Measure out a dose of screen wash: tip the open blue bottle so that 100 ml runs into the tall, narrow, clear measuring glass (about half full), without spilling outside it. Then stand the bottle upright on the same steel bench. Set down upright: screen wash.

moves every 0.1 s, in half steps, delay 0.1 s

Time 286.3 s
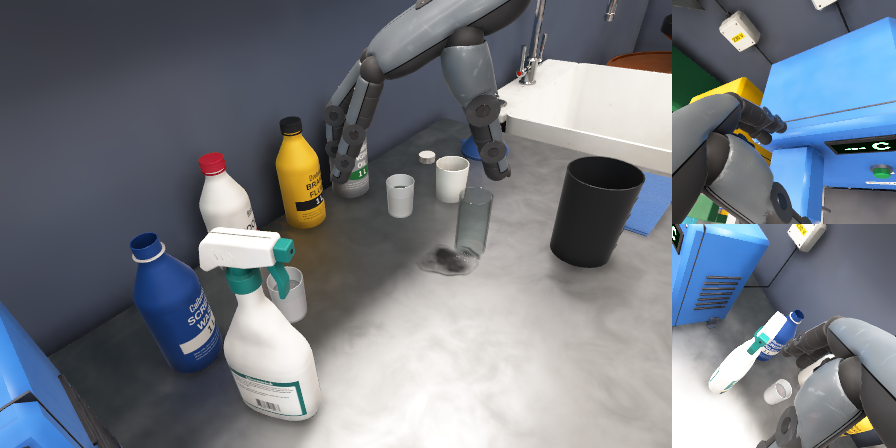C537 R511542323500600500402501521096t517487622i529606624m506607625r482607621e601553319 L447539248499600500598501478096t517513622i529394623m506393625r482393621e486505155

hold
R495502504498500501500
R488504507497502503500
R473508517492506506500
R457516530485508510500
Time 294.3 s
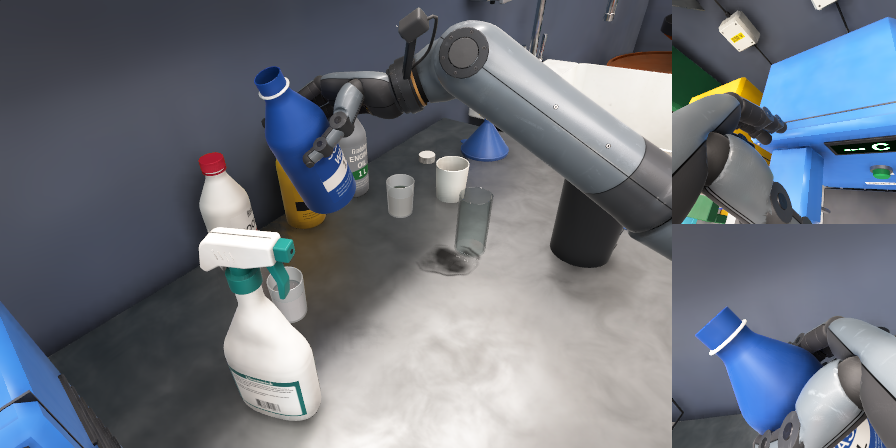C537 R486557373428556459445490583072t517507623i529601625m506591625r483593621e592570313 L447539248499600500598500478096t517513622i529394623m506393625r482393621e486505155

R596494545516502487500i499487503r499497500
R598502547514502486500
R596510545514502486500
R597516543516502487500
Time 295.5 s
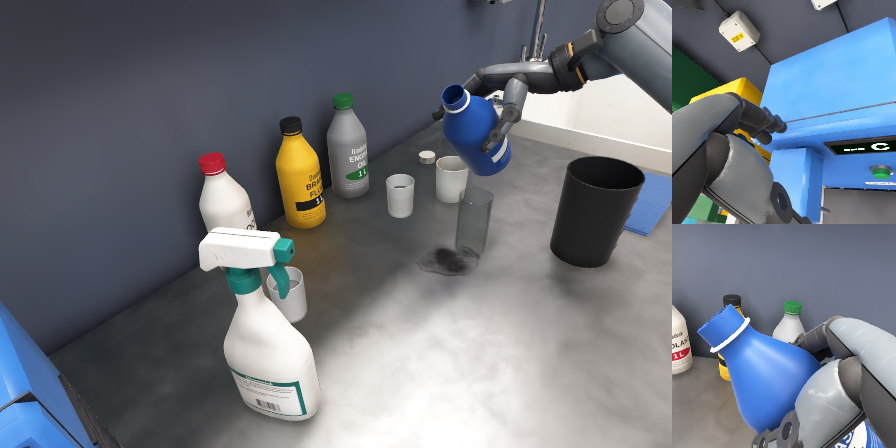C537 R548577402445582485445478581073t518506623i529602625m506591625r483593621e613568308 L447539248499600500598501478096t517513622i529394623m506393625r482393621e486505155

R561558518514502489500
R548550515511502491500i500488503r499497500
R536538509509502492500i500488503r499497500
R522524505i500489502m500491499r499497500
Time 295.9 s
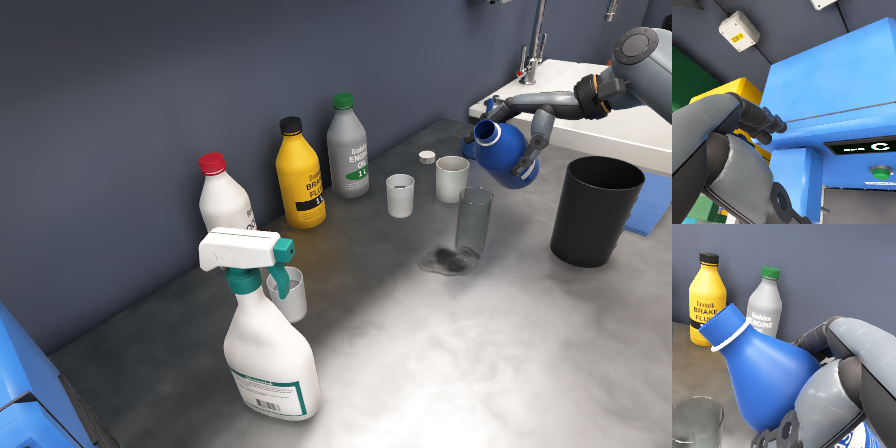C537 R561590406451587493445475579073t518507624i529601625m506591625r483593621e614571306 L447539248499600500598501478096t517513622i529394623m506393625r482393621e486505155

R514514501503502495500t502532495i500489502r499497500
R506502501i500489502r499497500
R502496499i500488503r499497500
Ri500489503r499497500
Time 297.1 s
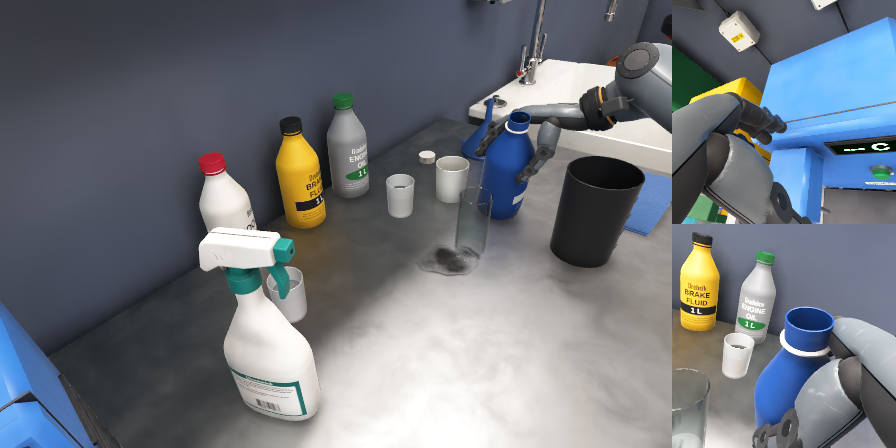C537 R563593407453588495445475580064t519512624i528591627m506594625r483592621e615571305 L447539248499600500598501478096t517513622i529394623m506393625r482393621e486505155

Rt500531494i500491501m500484499
R500492497
R500486497
R500476497
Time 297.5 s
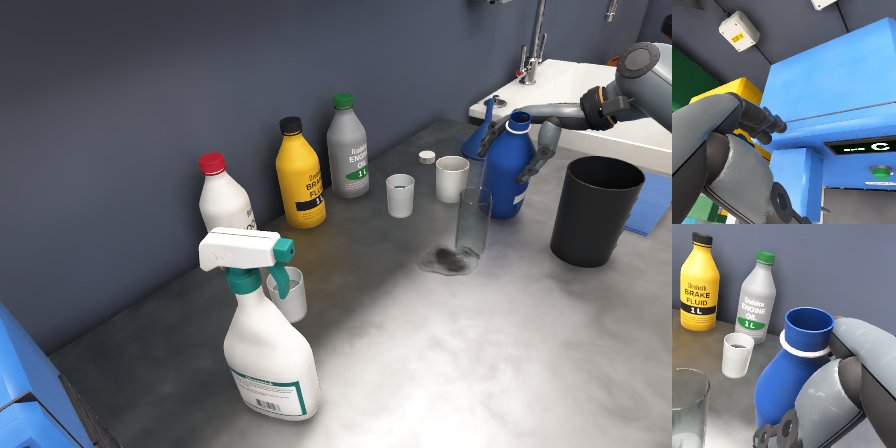C537 R563593407453588495445475580064t518511624i527590627m506593625r483592621e615571305 L447539248499600500598501478096t517513622i529394623m506393625r482393621e486505155

R501460494
R502442490
R503422482
R500408472
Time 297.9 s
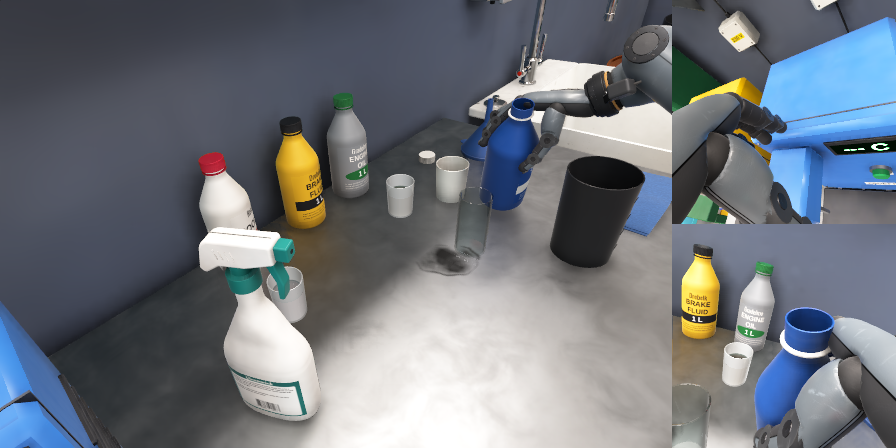C537 R564584406453588495445475580064t518511624i527590627m506593625r483592621e617568305 L447539248499600500598501478096t517513622i529394623m506393625r482393621e486505155

R498398460e529480494
R494398448e529484492
R485404437e525490490
R475418428498500501500e521498485
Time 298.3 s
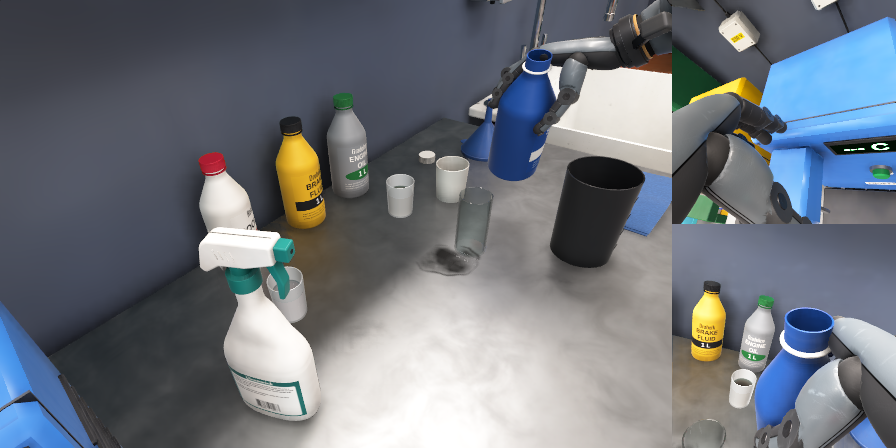C537 R563563397453588496445475580064t518511624i527590627m506593625r483592621e623565304 L447539248499600500598500479096t517513622i529394623m506393625r482393621e486505155

R466436420495504504500e519506482
R455456413493508504500t503531494m500484498
R445482411490510503500
R438510414487512503500
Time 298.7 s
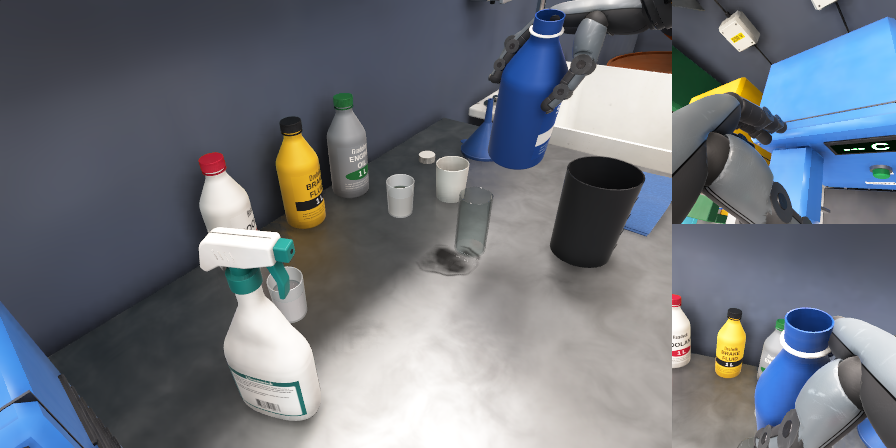C537 R554551379452587494449477583064t518511624i527590627m506593625r483592621e627568299 L447539248499600500598500479096t517513622i529394623m506393625r482393621e486505155

R437536422487512503500
R440558430488510504500
R448572439490508503500
R458580452490508503500
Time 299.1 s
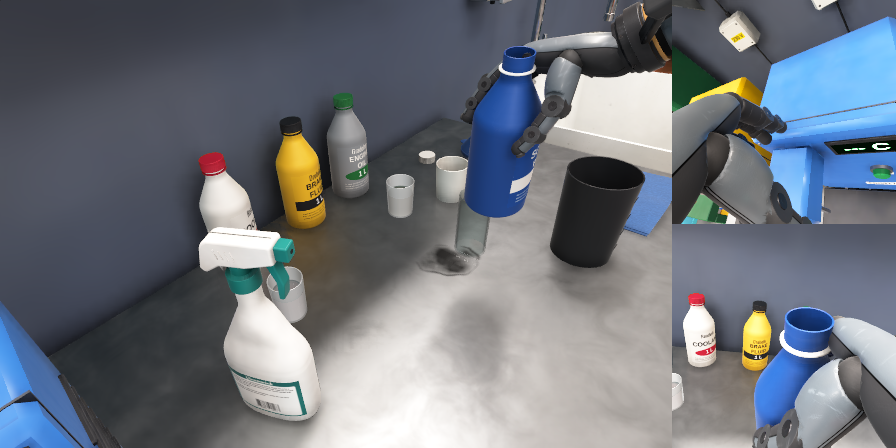C537 R540561362448585490458485589064t519511624i527590627m506593625r483592621e627577291 L447539248499600500598500479096t517513622i529394623m506393625r482393621e486505155

R468586461493508504500
R479582468494508502500
R489572478494506502500
R497558487496504501500
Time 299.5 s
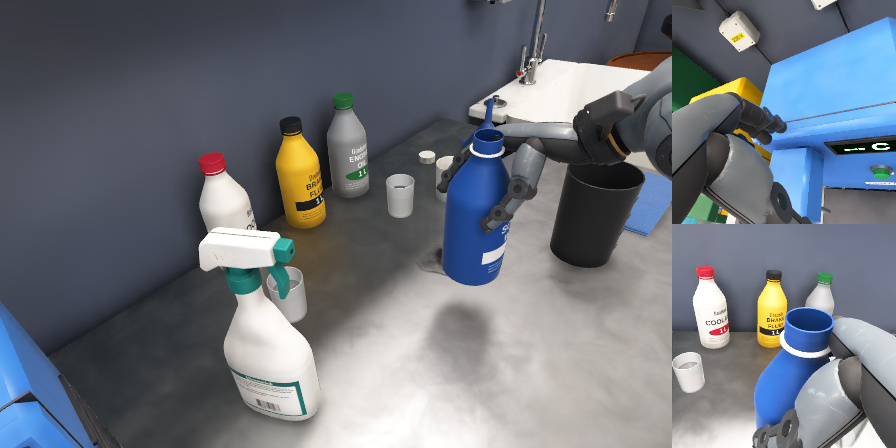C537 R534579355446583489464489593064t519511624i527590627m506593625r483592621e627585280 L447539248499600500598501478096t517513622i529394623m506393625r482393621e486505155

R502542493497502500500
R502526496497502500500
R503516497
R502506499
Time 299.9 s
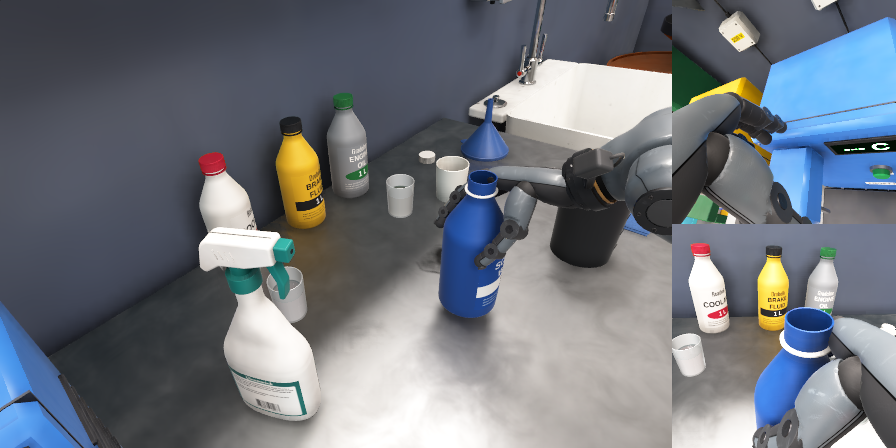C537 R534589353445582487466492594064t519511624i527590627m506593625r483592621e626587277 L447539248499600500598501478096t517513622i529394623m506393625r482393621e486505155

hold
R502496499500500500500
hold
hold
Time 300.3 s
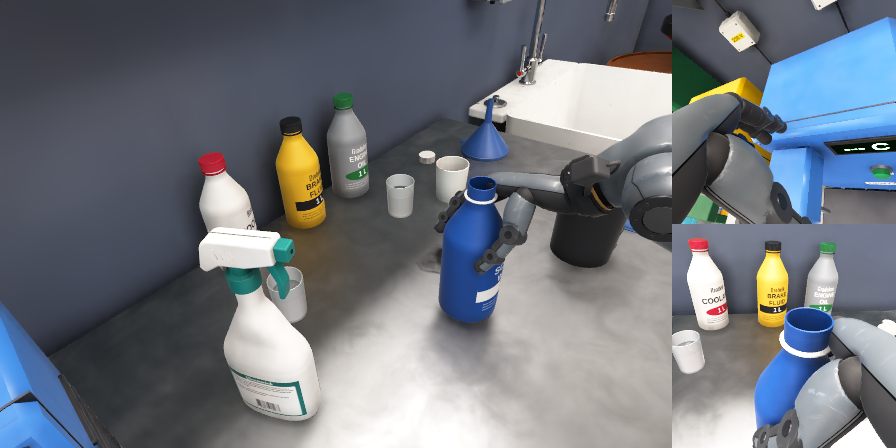C537 R534589353445582487466492594064t519511624i527590627m506593625r483592621e626587276 L447539248499600500598501478096t517513622i529394623m506393625r482393621e486505155

R502502499
R502508499
R500510497
R500510497
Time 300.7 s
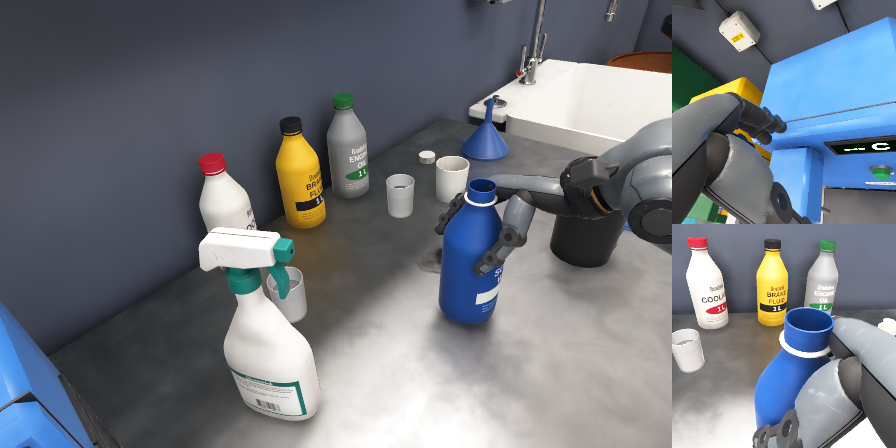C537 R534591353445582487466492594064t519511624i527590627m506593625r483592621e626587276 L447539248499600500598501478096t517513622i529394623m506393625r482393621e486505155

R502508499
R502506499
R502502499
R502502499
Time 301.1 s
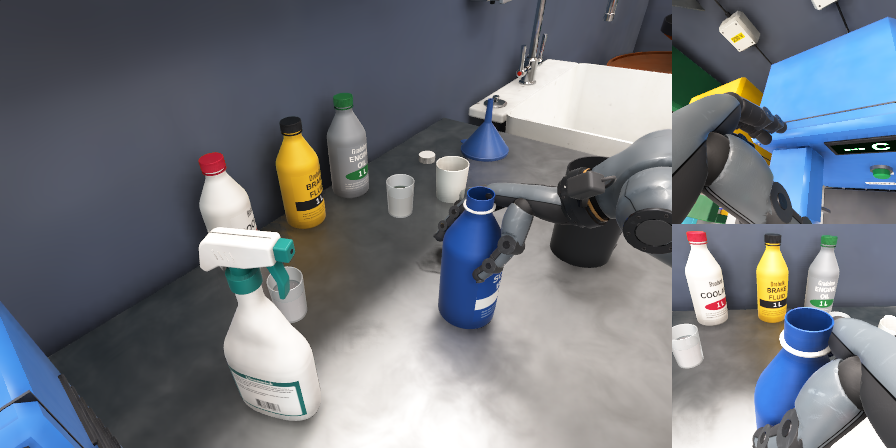C537 R534593353445582487466492594064t519511624i527590627m506593625r483592621e626588275 L447539248499600500598501478096t517513622i529394623m506393625r482393621e486505155

hold
hold
R500504497t500516498i500496500m500492499r500497500
R502504499t500499500i500499500m500499500r500499500
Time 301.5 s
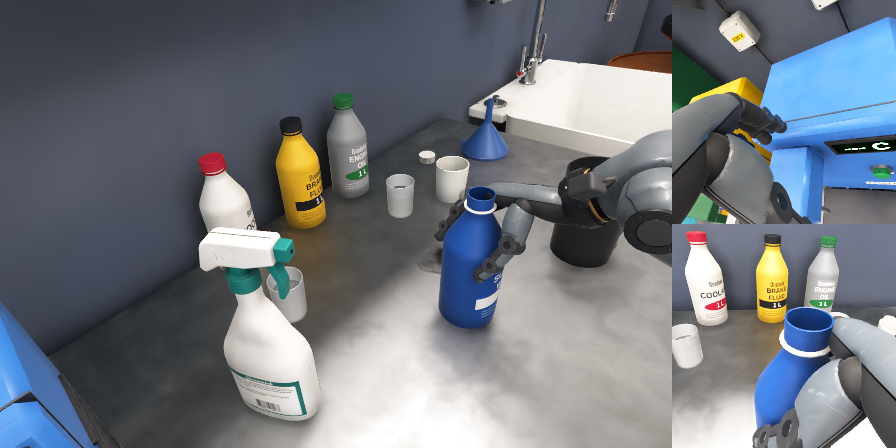C537 R534593353445582487466492594064t519511624i527590627m506593625r483592621e626588275 L447539248499600500598501478096t517513622i529394623m506393625r482393621e486505155

R502504499i500501500m500501500r500501500
R502504499t500499500i500501501m500501500r500502500
R502502499t500499500i500499501m500502500r500502500
R503502500t500498500i500500501m500503500r500503500
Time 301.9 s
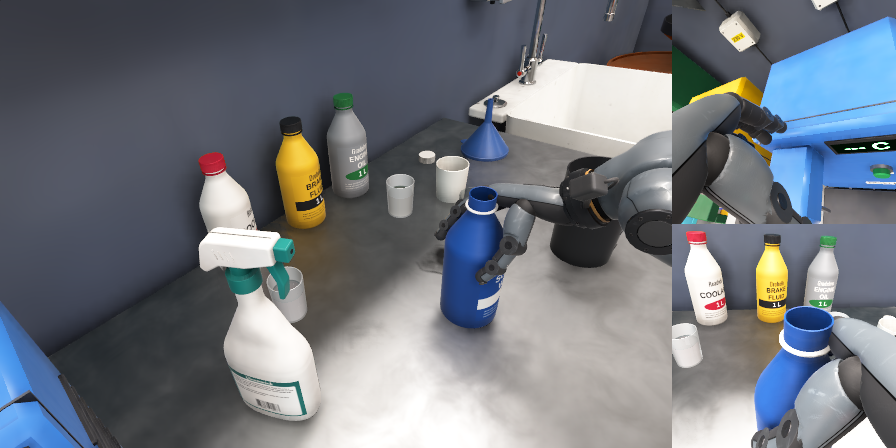C537 R534593353445582487466491594070t519508624i528594627m506595625r483594620e627588274 L447539248499600500598501478096t517513622i529394623m506393625r482393621e486505155

R503502500497500503500t499489499i501507498m500508500r499507500
R506502501497500505500t499479498i501512497m500510500r499511500
R507502502496500511500t499480498i501513496m500508500r499507500
R510504502494500518500t499490498i501510496r500505500
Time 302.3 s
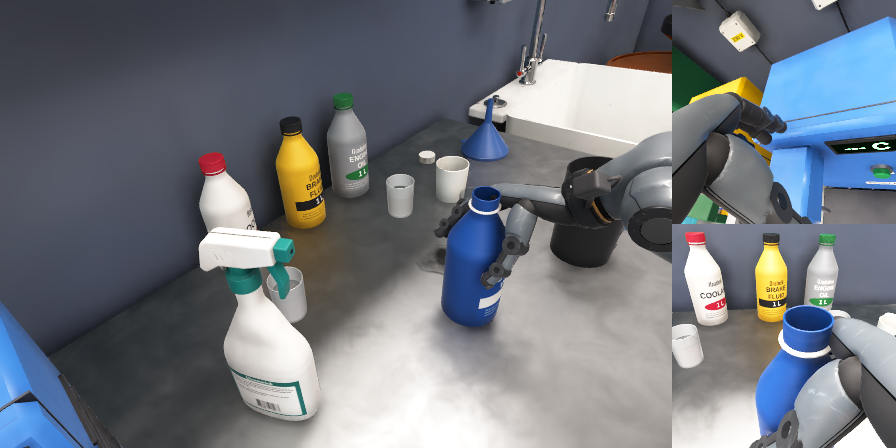C537 R535594353442580486466492594095t518492623i529603624m506605625r482603621e627588273 L447539248499600500598501479096t517513622i529394623m506393625r482393621e486505155

R511506504489500524500i501506497r500503500
R511508504487500529500
R510512502487500529500i500501500
R510514502488502530500i500499501
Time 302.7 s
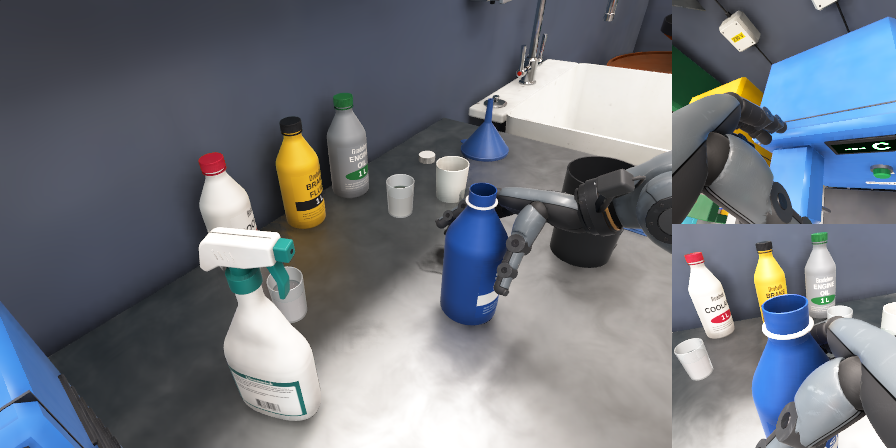C537 R537595354428567480467494594096t517486621i530611621m506607625r482607621e627590268 L447539248499600500598501478096t517513622i529394623m506393625r482393621e486505155

R507514502487502531500i500495502
R504514502487500531500i499494503
R501516502487500531500i499494502
R501516502487500531500i500495502
